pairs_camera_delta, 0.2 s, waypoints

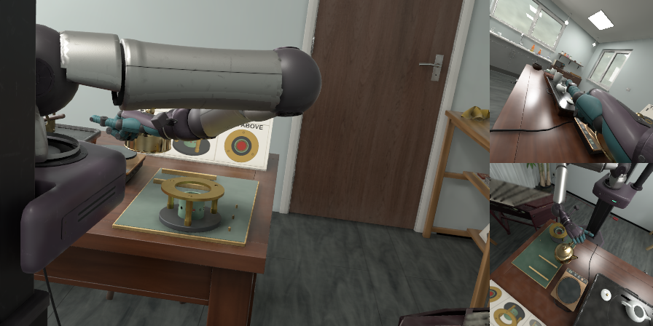R -293 -31 1223, -67 67 31, -62 -74 27, 0, tips 65 96 79, 23 46 63, 5 46 67, -12 41 62, -29 46 74. Camera 1271, 11 -95 -28

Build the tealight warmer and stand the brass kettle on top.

position x=+32 y=+14 z=-44 rotation rx=+0.6 ry=+4.0 rz=+0.8 thumb thumb_x=-1 thumb_y=+0 thumb_z=+0 index index_x=+0 index_y=+1 index_z=-2 middle middle_x=+0 middle_y=+1 middle_z=-3 ring ring_x=+0 ring_y=+0 ring_z=-2 little little_x=+0 little_y=+1 little_z=-1
